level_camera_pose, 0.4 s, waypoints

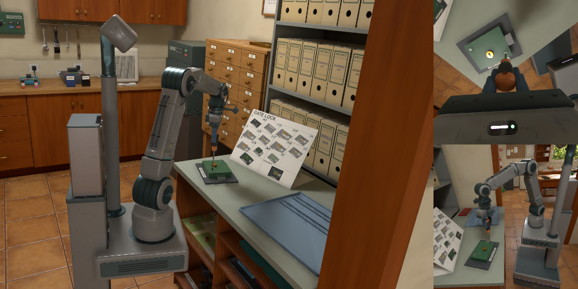R 25 545 1559, -1 100 1, -12 1 -99, 32. Base. Camera 750, 2 35 94, 100 -7 0
R506636640499600501488501401032 B500500500

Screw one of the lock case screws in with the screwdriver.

R506637640500600500411500455022
